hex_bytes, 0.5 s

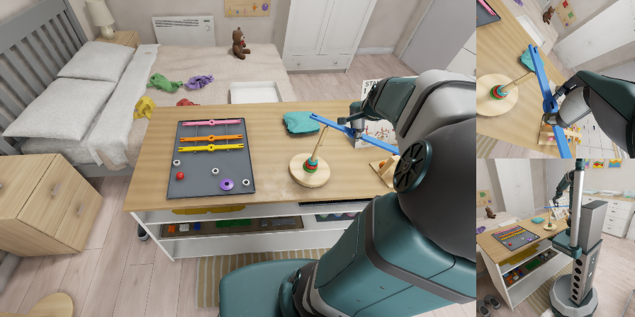R 364 453 489, 25 97 -1, 13 -2 99, 22, tips 15 21 124, 15 72 126, 6 44 68. Base. Head -5 50. Camera 1520, 0 77 64, 100 0 0

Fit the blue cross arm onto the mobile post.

7C38CA8A56E754C546ED0800800800800800800800800800800800800800800
